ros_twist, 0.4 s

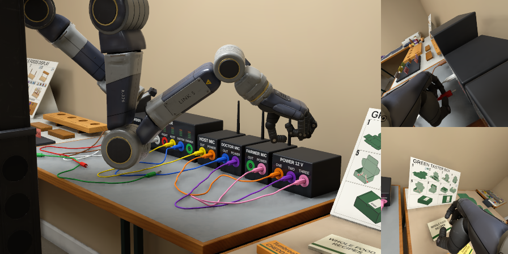R 361 -471 211, 24 4 -97, 71 -69 15, 12, tips 17 28 106, 17 66 107, 6 43 74, -10 40 66, -21 39 60. L 535 465 39, 20 8 -98, -1 -100 -8, 0, tips 18 -36 106, 18 -57 109, 7 -45 63, -10 -43 56, -22 -42 51. Base. Camera -620 -1300 504, 62 75 -20, 77 -64 0

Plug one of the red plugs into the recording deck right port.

right_twist: {linear: {x: 0.000, y: 0.000, z: 0.000}, angular: {x: 0.00, y: 0.00, z: 0.00}}
right_gripper: {position: 0.012}
right_thumb: {thumb_x: 0.000, thumb_y: 0.000, thumb_z: 0.000}
right_index: {index_x: 0.000, index_y: 0.000, index_z: 0.000}
right_middle: {middle_x: 0.000, middle_y: 0.000, middle_z: 0.000}
right_ring: {ring_x: 0.000, ring_y: 0.000, ring_z: 0.000}
right_little: {little_x: 0.000, little_y: 0.000, little_z: 0.000}
left_twist: {linear: {x: 0.034, y: -0.002, z: -0.006}, angular: {x: 0.00, y: -0.01, z: -0.01}}
left_gripper: {position: 0.000}
left_thumb: {thumb_x: 0.000, thumb_y: 0.000, thumb_z: 0.000}
left_index: {index_x: 0.000, index_y: 0.000, index_z: 0.000}
left_middle: {middle_x: 0.000, middle_y: 0.000, middle_z: 0.000}
left_ring: {ring_x: 0.000, ring_y: 0.000, ring_z: 0.000}
left_little: {little_x: 0.000, little_y: 0.000, little_z: 0.000}
cmd_vel: {linear: {x: 0.000, y: 0.000}, angular: {z: 0.000}}
